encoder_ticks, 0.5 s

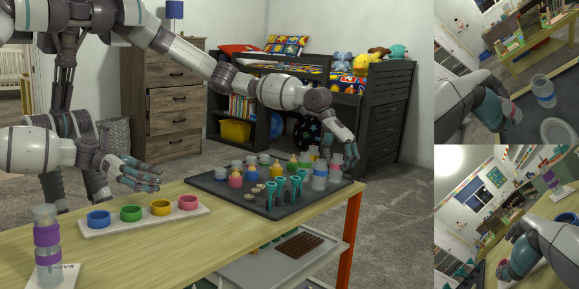R joints 40 46 -72 119 130 58 -5, 581 -44 104, 64 73 -24, 75 -66 0, 72, tips 21 12 153, 30 104 155, 6 104 154. L joints 59 49 -31 64 57 -52 -2, 836 581 78, 0 0 -100, -100 -1 0, 44, tips 21 -24 153, 30 -88 155, 6 -89 155. Torso joints 501. Base. Camera 1442 -705 509, -66 70 -27, 72 69 4
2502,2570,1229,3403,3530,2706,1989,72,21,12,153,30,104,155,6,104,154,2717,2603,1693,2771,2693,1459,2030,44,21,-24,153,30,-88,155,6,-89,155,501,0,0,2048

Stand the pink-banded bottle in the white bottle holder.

2501,2571,1229,3403,3530,2706,1990,72,22,12,153,30,105,155,6,105,154,2718,2605,1694,2776,2693,1455,2032,25,23,-49,148,30,-73,151,6,-82,152,501,0,0,2048
